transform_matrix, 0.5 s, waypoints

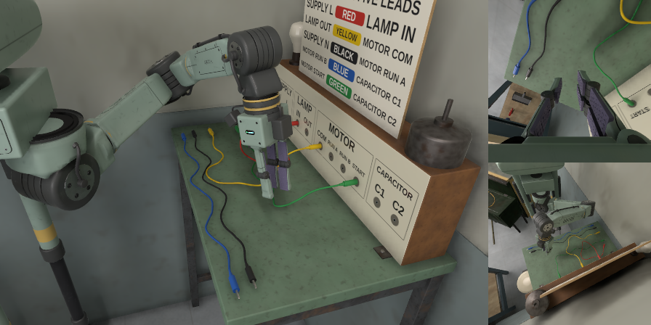R 620 -67 118, 14 -15 -98, 74 67 1, 27. Base. Camera 465 -607 504, 15 84 -52, 98 -17 1
matrix: -0.652 0.744 0.145 0.620 0.729 0.668 -0.149 -0.067 -0.208 0.008 -0.978 0.118; gripper: 0.027
base: 0.000 0.000 0.000

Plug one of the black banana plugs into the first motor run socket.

matrix: -0.211 0.977 0.044 0.563 0.955 0.215 -0.206 -0.154 -0.211 -0.001 -0.978 0.074
